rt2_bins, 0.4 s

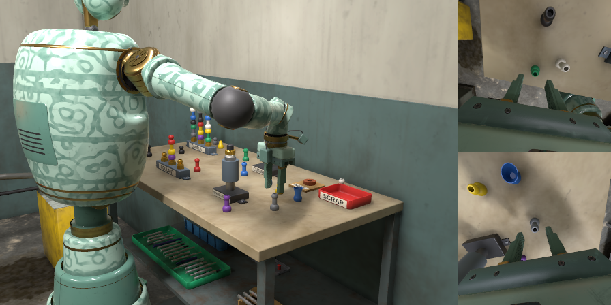R 296 -476 921, -2 1 -100, -27 -96 -1, 44. L 352 295 928, -1 0 -100, -26 -97 0, 44. Base. Camera -742 -1181 1347, 74 62 -25, 64 -77 -1

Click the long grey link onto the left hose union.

0 129 128 102 128 128 128 153 128 128 128 128 128 128 153 128 128 128
